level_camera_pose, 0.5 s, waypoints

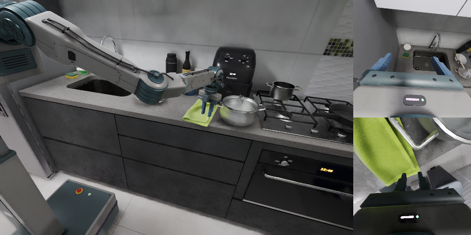R 176 445 780, -6 100 -6, 73 0 -69, 30. L -958 -155 1101, 22 58 79, 96 1 -27, 110. Camera 1411, 2 52 85, 100 -3 0
R544611445494600494573500431030 L261461525522558579596501473110

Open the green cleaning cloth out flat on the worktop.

R546622446500600500591500458027
